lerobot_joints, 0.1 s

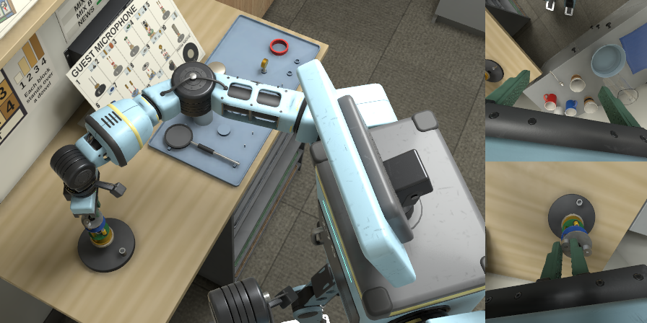R joints 103 35 -97 65 95 -87 42, 581 -293 201, 0 0 -100, 21 98 0, 14. L joints 120 33 -68 107 -61 115 -96, 336 144 454, 0 0 -100, 0 100 0, 110. Torso joints 512. Base. Camera 388 359 1464, -12 -48 -87, -97 24 1
{"right_j1.pos": 103.2, "right_j2.pos": 34.8, "right_j3.pos": -97.2, "right_j4.pos": 64.7, "right_j5.pos": 95.1, "right_j6.pos": -87.4, "right_j7.pos": 41.6, "right_grip.pos": 13, "left_j1.pos": 119.7, "left_j2.pos": 33.3, "left_j3.pos": -67.7, "left_j4.pos": 106.8, "left_j5.pos": -61.1, "left_j6.pos": 115.1, "left_j7.pos": -96.3, "left_grip.pos": 100, "t1.pos": 511.6, "forward.pos": 0.0, "left.pos": 0.0, "turn_left.pos": 0.0}

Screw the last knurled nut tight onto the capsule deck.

{"right_j1.pos": 103.5, "right_j2.pos": 34.7, "right_j3.pos": -97.5, "right_j4.pos": 64.4, "right_j5.pos": 95.2, "right_j6.pos": -87.5, "right_j7.pos": 68.3, "right_grip.pos": 0, "left_j1.pos": 119.8, "left_j2.pos": 33.2, "left_j3.pos": -67.7, "left_j4.pos": 106.7, "left_j5.pos": -61.1, "left_j6.pos": 115.2, "left_j7.pos": -96.3, "left_grip.pos": 100, "t1.pos": 511.1, "forward.pos": 0.1, "left.pos": 0.0, "turn_left.pos": 0.0}
